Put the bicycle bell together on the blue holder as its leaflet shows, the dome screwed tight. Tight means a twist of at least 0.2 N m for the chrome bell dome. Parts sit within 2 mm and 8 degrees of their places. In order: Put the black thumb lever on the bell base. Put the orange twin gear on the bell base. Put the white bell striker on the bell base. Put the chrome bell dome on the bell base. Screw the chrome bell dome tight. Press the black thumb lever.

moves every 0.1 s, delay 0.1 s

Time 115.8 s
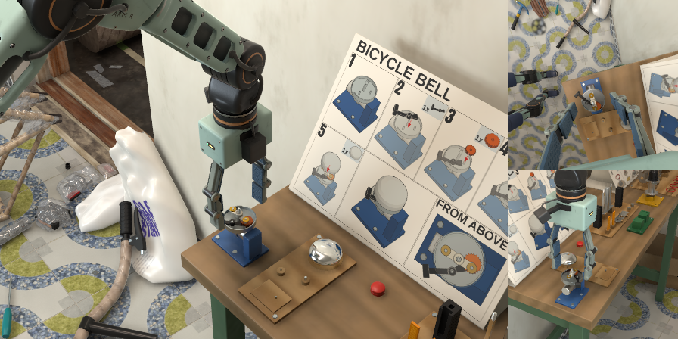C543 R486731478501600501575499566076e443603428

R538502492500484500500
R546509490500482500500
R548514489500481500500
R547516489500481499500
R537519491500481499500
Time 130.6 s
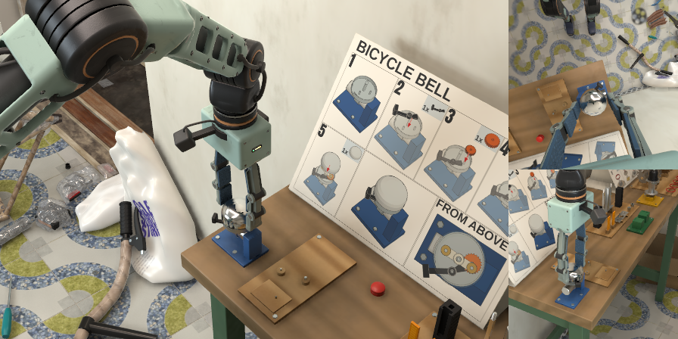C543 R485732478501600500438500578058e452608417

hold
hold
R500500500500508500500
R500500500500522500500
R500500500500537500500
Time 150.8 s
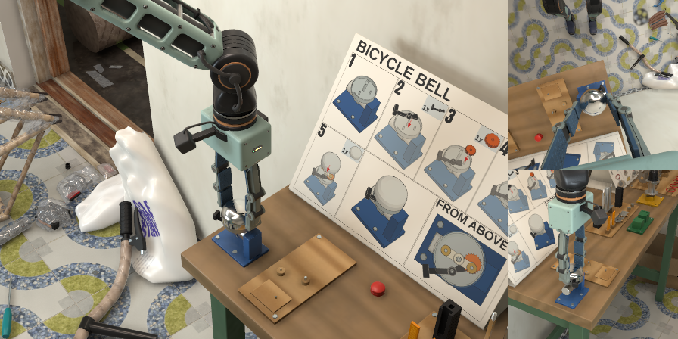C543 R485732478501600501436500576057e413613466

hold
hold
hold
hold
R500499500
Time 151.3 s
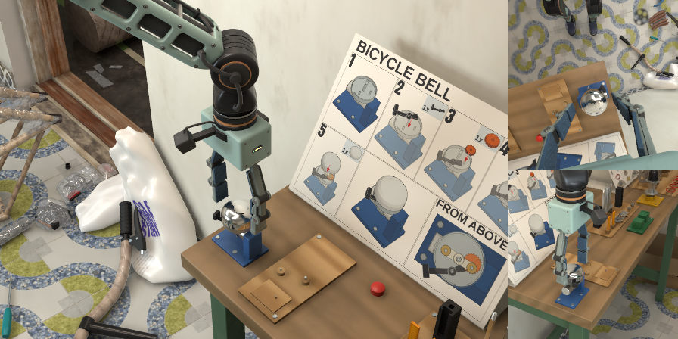C543 R485732478501600500436500577084e413614466

R500494500
R500488500
R500480500
R499471499
R494462495
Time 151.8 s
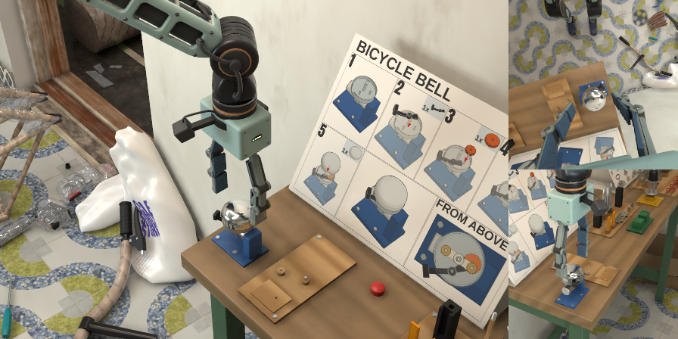C543 R485725478501600500436500577084e411611465

R488459490
R485464486
R485472486
R488481489
R492488493500500501500
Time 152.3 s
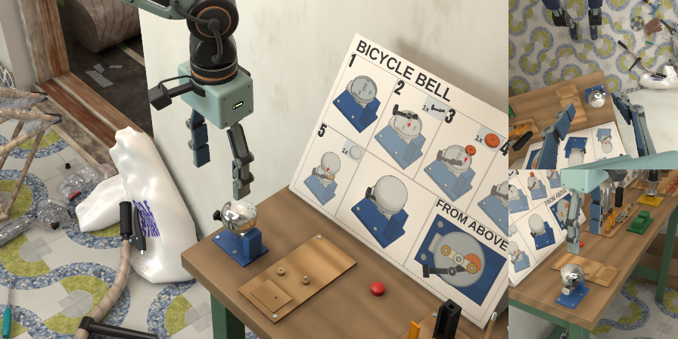C543 R478707472501600501436500577084e402598456

R496495496
hold
hold
R500500501
hold
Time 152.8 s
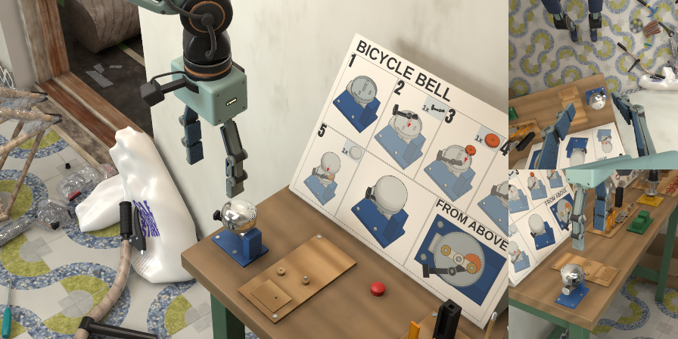C543 R477705471500600500436500577084e400595454

hold
R500502501500489500460
R499505502500477500460
R499508503500464500460
R498511505500454500462
R498514506500450500500e509499496
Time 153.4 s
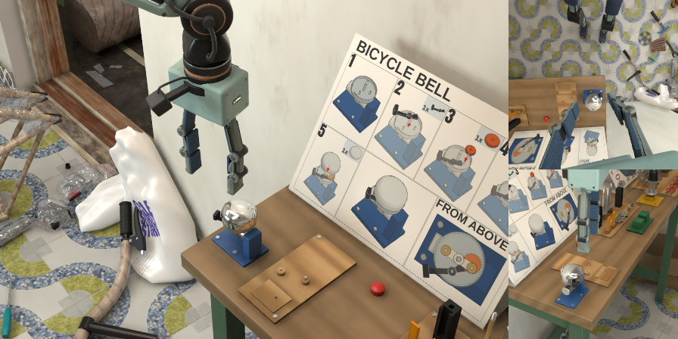C543 R476707472500600500415500552060e402594452

R497517507500449500500
R496520508500449500500
R497521508500450500500
R496522508500449500500
R497523508501448500500
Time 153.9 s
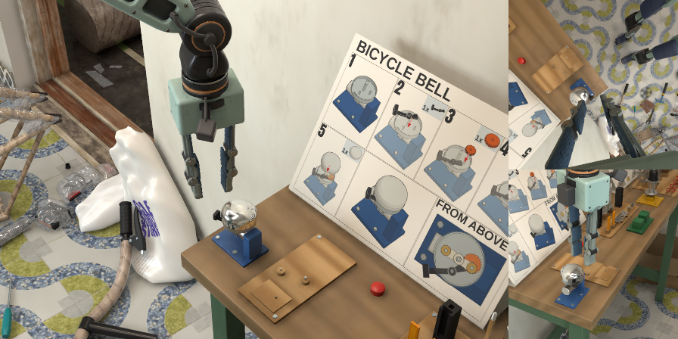C543 R475716476500600500408500461035e409595450

R498522506501449500500
R499521503500453500500
R499519501500470500500
R500516501501488500500
R500513500
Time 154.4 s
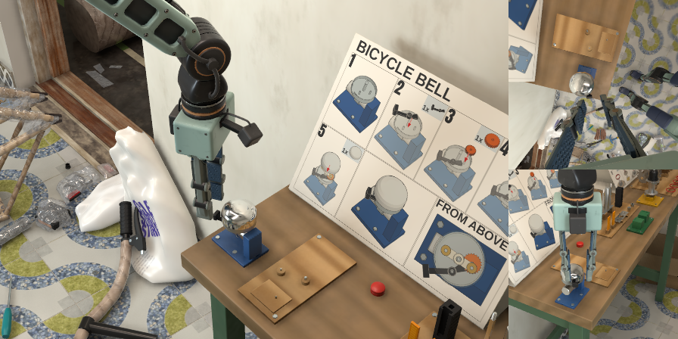C543 R474728478500600500469500405035e418598449

R500510500
R499507500
R500504500
R500502500
hold
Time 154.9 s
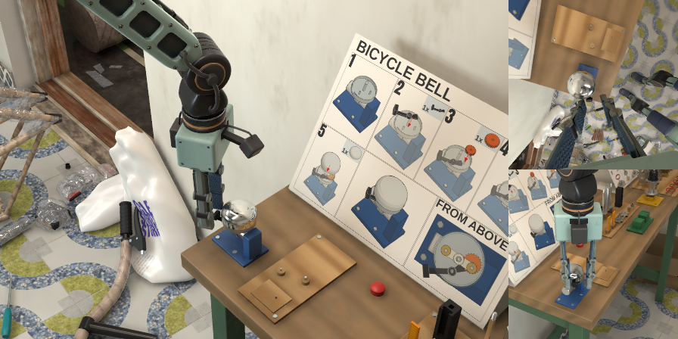C543 R474733478500600500471500404035e420600450

hold
R500500499500500500477
hold
R500500500
hold
hold
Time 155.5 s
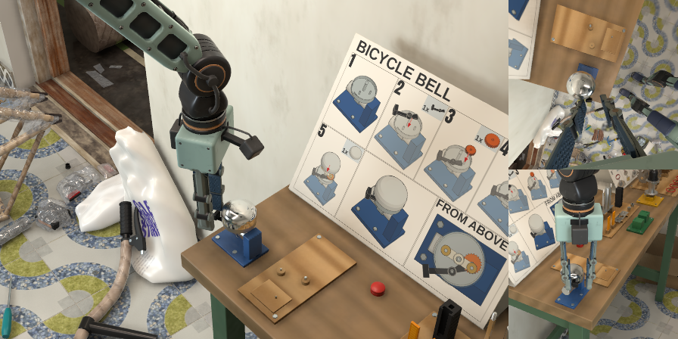C543 R474734478500600501471501404035e420600450

hold
hold
hold
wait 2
R500500500500500500510
hold
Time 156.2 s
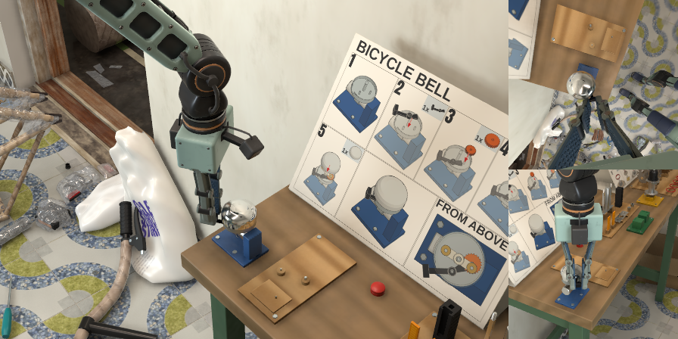C543 R474734478500600501471501404014e420600450

hold
hold
R500496500
R500489500
R500478500
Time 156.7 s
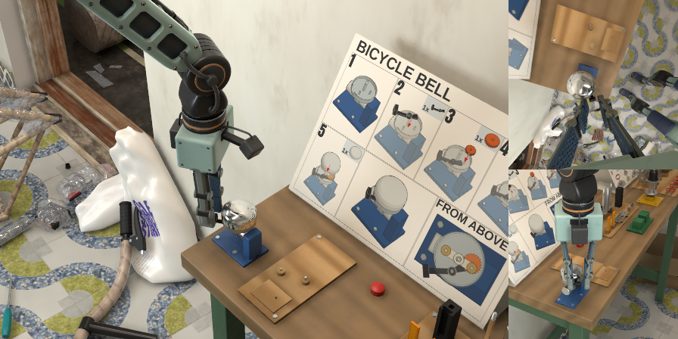C543 R474733478500600501471501404024e420600450

R500467500
R500460500
R500459500
R501466500
R501477500
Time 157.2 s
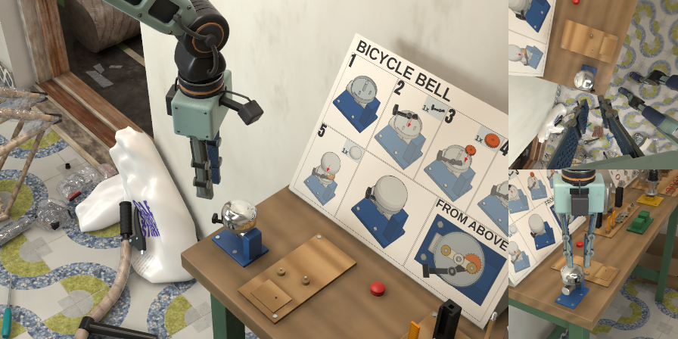C543 R474713478501600501471501404024e412591442

R500488501
R500495500
R500499500
hold
hold
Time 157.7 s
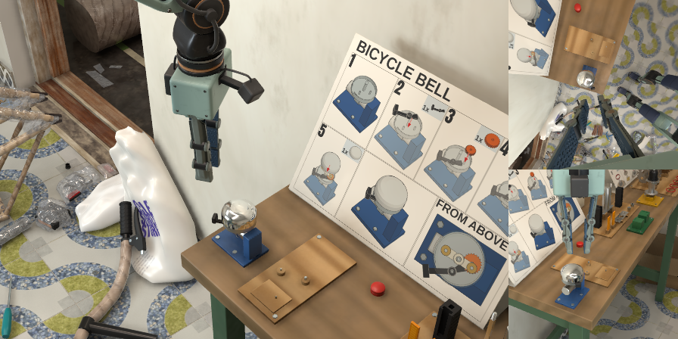C543 R474709478500600501471501404024e411589441

hold
hold
hold
hold
hold
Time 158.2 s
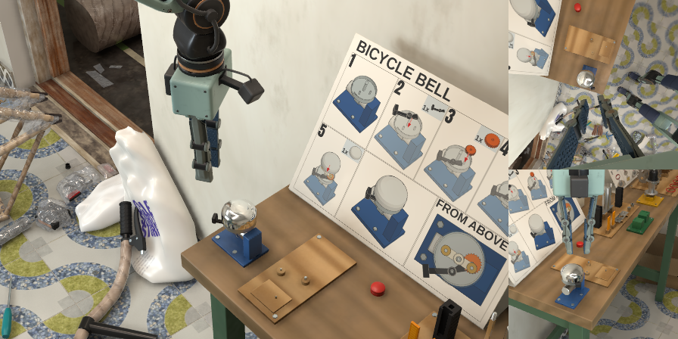C543 R474709478500600501471501404024e411590441

hold
hold
hold
hold
hold
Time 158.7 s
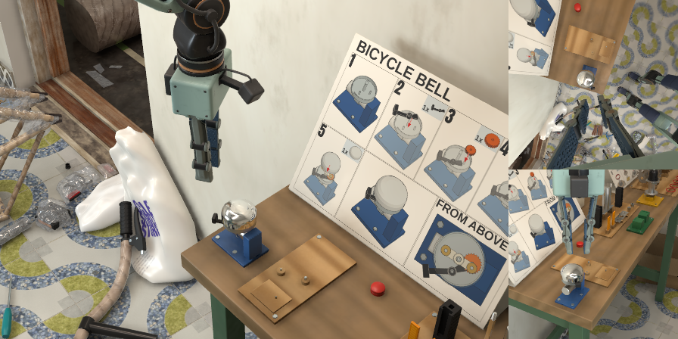C543 R474709478500600501471501404024e411590441

done
